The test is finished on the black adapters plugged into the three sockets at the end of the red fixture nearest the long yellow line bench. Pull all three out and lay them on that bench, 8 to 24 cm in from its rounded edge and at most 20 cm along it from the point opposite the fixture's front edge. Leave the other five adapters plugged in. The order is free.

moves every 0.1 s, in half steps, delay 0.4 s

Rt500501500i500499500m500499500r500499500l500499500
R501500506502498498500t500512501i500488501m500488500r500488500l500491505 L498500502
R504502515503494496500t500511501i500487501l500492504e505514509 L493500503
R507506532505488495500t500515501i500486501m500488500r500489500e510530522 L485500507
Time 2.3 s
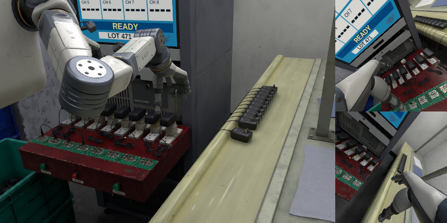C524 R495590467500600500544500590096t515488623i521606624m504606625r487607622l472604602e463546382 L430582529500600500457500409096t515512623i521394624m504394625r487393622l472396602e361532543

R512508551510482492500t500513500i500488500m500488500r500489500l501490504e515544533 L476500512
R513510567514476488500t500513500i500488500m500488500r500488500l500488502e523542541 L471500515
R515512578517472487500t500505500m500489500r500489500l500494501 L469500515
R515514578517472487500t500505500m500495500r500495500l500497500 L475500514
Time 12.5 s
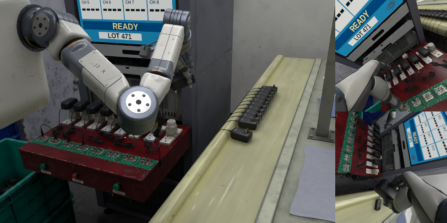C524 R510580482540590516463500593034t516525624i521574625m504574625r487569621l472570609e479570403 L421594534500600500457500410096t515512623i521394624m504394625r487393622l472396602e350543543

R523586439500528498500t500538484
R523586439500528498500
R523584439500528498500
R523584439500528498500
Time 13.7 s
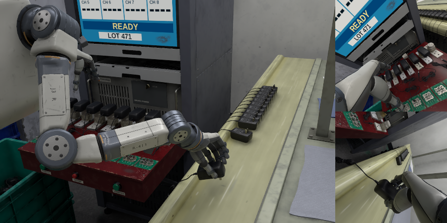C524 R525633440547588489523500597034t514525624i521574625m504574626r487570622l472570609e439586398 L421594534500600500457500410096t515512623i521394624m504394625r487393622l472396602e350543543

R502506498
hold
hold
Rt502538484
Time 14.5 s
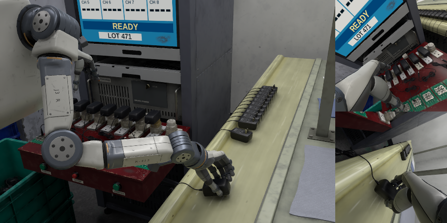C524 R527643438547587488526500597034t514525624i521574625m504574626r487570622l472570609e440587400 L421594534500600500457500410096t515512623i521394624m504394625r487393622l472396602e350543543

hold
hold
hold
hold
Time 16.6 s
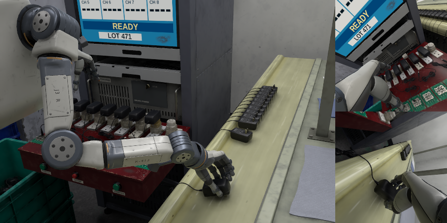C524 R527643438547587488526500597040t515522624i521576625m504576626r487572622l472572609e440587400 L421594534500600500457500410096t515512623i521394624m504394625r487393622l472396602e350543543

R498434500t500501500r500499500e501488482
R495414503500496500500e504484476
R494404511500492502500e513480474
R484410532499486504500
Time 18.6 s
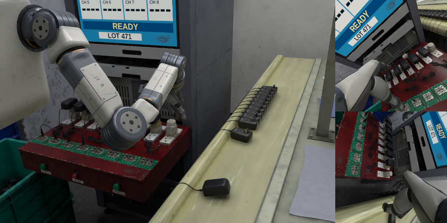C524 R500610497534593514451505587053t515513624i521580626m504581626r488581622l472583609e473582414 L421594534500600500457500410096t515512623i521394624m504394625r487393622l472396602e350543543

R461494597499466508500
R461496595499466506500
R461498597499466506500
R467518584499472506500
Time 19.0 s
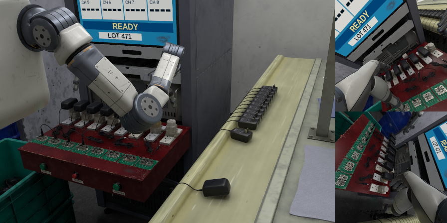C524 R491609518525595519430504572053t515513624i521580626m504581626r488581622l472583609e480581434 L421594534500600500457500410096t515512623i521394624m504394625r487393622l472396602e350543543

R478554559501480504500
R489578531502490502500
R496582511
R500572502
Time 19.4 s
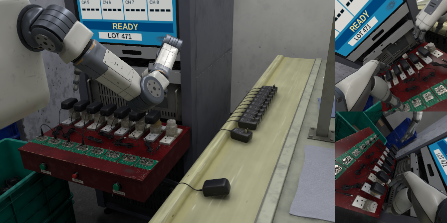C524 R481608539515596522414502551053t515513624i521580626m504581626r488581622l472583609e480577458 L421594534500600500457500410096t515512623i521394624m504394625r487393622l472396602e350543543

R500564498
R502554498t500505500i500495500m500494499r500495500l500496500
R502540500500500500500
R500524502t500505500i500495500r500495500l500496500
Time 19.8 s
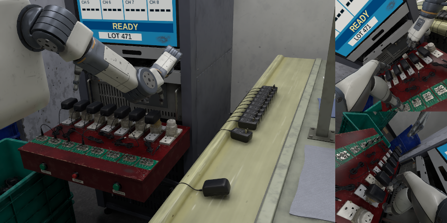C524 R477622548511597523409500542053t515513624i521580626m504581626r488581622l472583609e475576467 L421594534500600500457500410096t515512623i521394624m504394625r487393622l472396602e350543543

Rt500504500i500495500m500495500r500495500l500496500
Rt500504500i500494500r500495500l500496500
R500500498i500494500m500501500r500495500l500496500
Rt500504500i500500499r500495500l500496500
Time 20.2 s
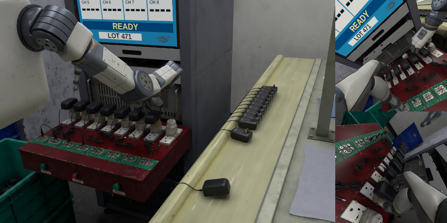C524 R477634548511597523409500542046t515516624i521577626m504576625r488577622l472580609e473577469 L421594534500600500457500410096t515512623i521394624m504394625r487393622l472396602e350543543

Rt500507499i500495499m500497499r500495500l500494500
Rt502522495i499486497m500492499r500496499
Rt503529491i499481496m500490498r500495498
Rt503532489i499480494m500490497r500494498
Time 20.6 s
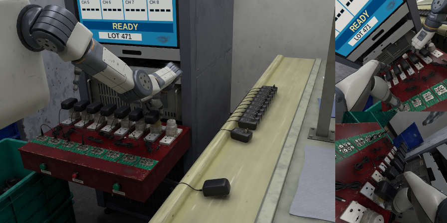C524 R477635548511597524409500542039t515520624i521573626m504574625r488572622l472575609e472577469 L421594534500600500457500410096t515512623i521394624m504394625r487393622l472396602e350543543

R502498500t504537486i499477493m501489497r501494498
R502494500t504538485i499476493
R502488500m501488497
R500482500i500476492
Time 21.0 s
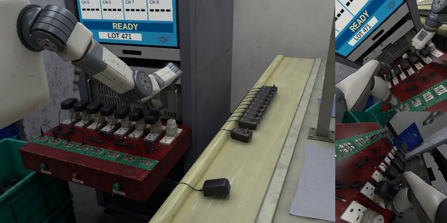C524 R477635548511597523409500542036t515522624i521572626m504573625r487570622l472570609e472577469 L421594534500600500457500410096t515512623i521394624m504394625r487393622l472396602e350543543

R500474500m500488496
R500468500
R500460500
R500458500
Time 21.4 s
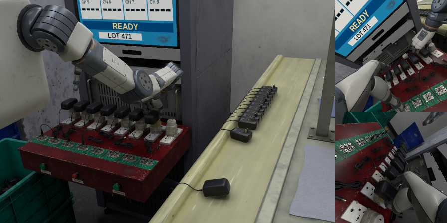C524 R477635548511597523409500542035t515523624i520572626m504573625r487570622l472570609e473577469 L421594534500600500457500410096t515512623i521394624m504394625r487393622l472396602e350543543

R500470500t503538484i499477493r500496499
R500476500
R500480500
hold
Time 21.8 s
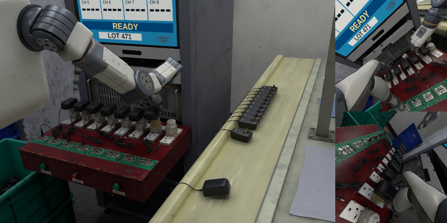C524 R477629548511597524409500542034t516523624i521572625m504573625r488569621l472570609e474577468 L421594534500600500457500410096t515512623i521394624m504394625r487393622l472396602e350543543

hold
hold
hold
hold
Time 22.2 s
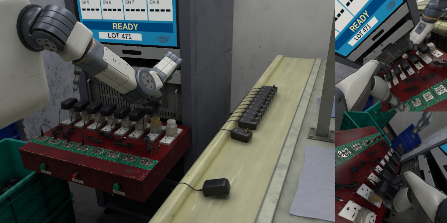C524 R477625548511597523409500542034t516523624i521572626m504573625r487569621l472570609e475577467 L421594534500600500457500410096t515512623i521394624m504394625r487393622l472396602e350543543

hold
hold
hold
hold
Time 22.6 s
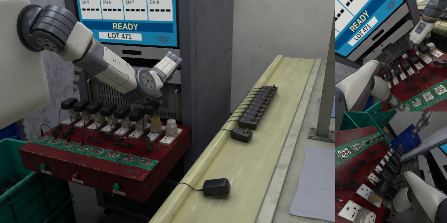C524 R477625548511597523409500542034t516523624i521572626m504573625r487569621l472570609e475577467 L421594534500600500457500410096t515512623i521394624m504394625r487393622l472396602e350543543

hold
hold
hold
hold
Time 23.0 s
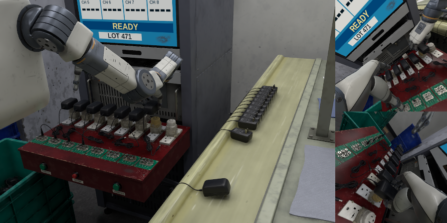C524 R477625548511597523409500542034t516523624i521572626m504573625r487569621l472570609e475577467 L421594534500600500457500410096t515512623i521394624m504394625r487393622l472396602e350543543

R500498500
R498486498
R499470494
R498448487500502500500
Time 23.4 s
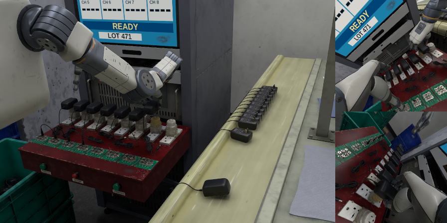C524 R477625548511597523409500542034t516523624i521572626m504573625r487569621l472570609e475577467 L421594534500600500457500410096t515512623i521394624m504394625r487393622l472396602e350543543

R499424484500504500500t501538484
R498406477500504500500
R498396475500504500500
R498396473500504500500
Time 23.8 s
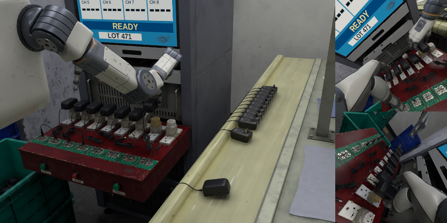C524 R477620547511597524409500542034t516523624i521572626m504573625r487569621l472570609e476577466 L421594534500600500457500410096t515512623i521394624m504394625r487393622l472396602e350543543

R503394470502506498500
R511402459502512498500
R519412447502518498500e522486475
R532430432503524496500e524492455
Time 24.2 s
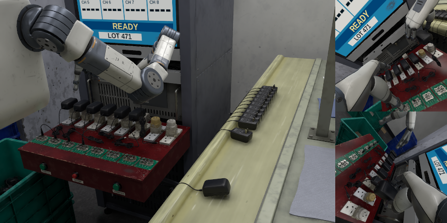C524 R477600542512596524411500545034t516523624i521572626m504573625r487569621l472570609e480575462 L421594534500600500457500410096t515512623i521394624m504394625r487393622l472396602e350543543

R542446422503530494500e535484425
R549468417505532493500e530486408
R553484416505534493500
R555496418505534493500
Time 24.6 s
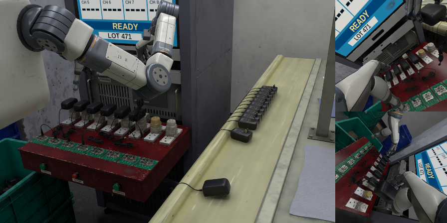C524 R481579532516595525416500555034t516523624i521572626m504573625r487569621l472570609e485571459 L421594534500600500457500410096t515512623i521394624m504394625r487393622l472396602e350543543

R555502418505534493500
R554510420505534493500
R554518422503534492500e462530437
R554532424503536492500
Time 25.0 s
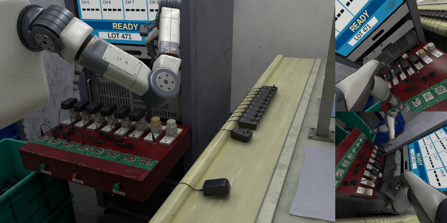C524 R493573514527593523433501574034t516523624i521572626m504573625r487569621l472570609e491569440 L421594534500600500457500410096t515512623i521394624m504394625r487393622l472396602e350543543

R553544426503536494500
R553558430501536496500
R547568437501534496500
R543580440501532496500
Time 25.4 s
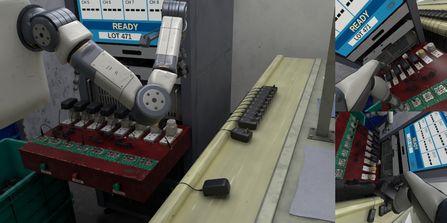C524 R506576496538591519454500589034t516523624i521572626m504573625r487569621l472570609e486573423 L421594534500600500457500410096t515512623i521394624m504394625r487393622l472396602e350543543

R540588446501530496500
R537592452498528498500
R534592453498528498500
R534592455500528498500
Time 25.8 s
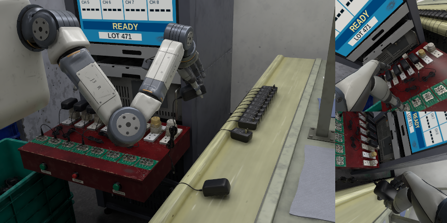C524 R517589481544589510479500598034t516523624i521572626m504573625r487569621l472570609e473581413 L421594534500600500457500410096t515512623i521394624m504394625r487393622l472396602e350543543

R534590455500528498500e452522510
R534590455501528496500
R534590457501526496500
R530586465500520498500
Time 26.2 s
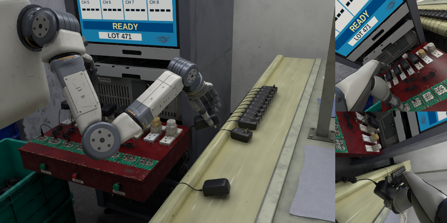C524 R525609470547589499501500600034t516523624i521572626m504573625r487569621l472570609e459587409 L421594534500600500457500410096t515512623i521394624m504394625r487393622l472396602e350543543

R527580472500514498500
R519564483500508498500
R512546492500504500500
R509532495
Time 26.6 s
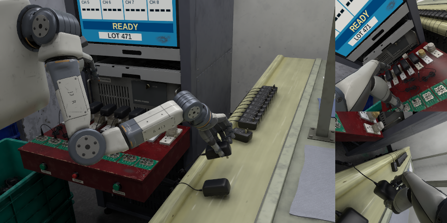C524 R532629460547588490520500598034t516523624i521572626m504573625r487569621l472570609e450591411 L421594534500600500457500410096t515512623i521394624m504394625r487393622l472396602e350543543

R507524497
R504514499m501489497r501495499
hold
hold
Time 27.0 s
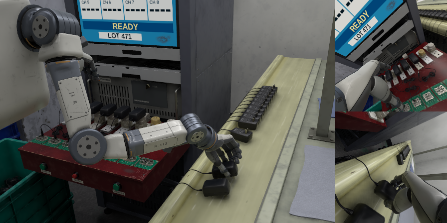C524 R536642456546588487526500597034t516523624i521572626m504573625r487569621l472570609e450592413 L421594534500600500457500410096t515512623i521394624m504394625r487393622l472396602e350543543

hold
hold
hold
hold
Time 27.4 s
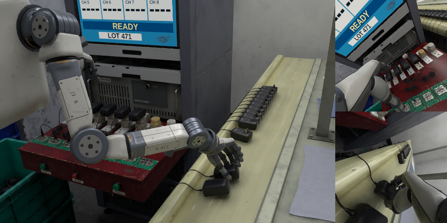C524 R537644456547587488526500597034t515523624i521572626m504573625r487570621l472570609e450592414 L421594534500600500457500410096t515512623i521394624m504394625r487393622l472396602e350543543

hold
hold
R498502500t503534488i499479494m500490498
R498500500t501516496i499490498m500496499r500498500
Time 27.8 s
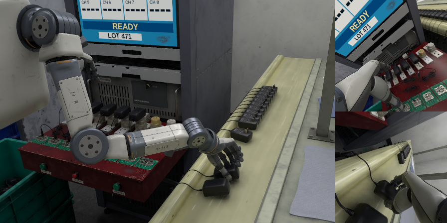C524 R537644456547587488526500597034t515523624i521572626m504573625r487570621l472570609e450592414 L421594534500600500457500410096t515512623i521394624m504394625r487393622l472396602e350543543

Rt500499500i500501500m500501500r500501500
Rt500497500i500503500m500502500r500503500l500503500
Rt500496500i500504500m500504500r500505500l500505500
R500498500t500490500i500509500m500510500r500508500l501512500
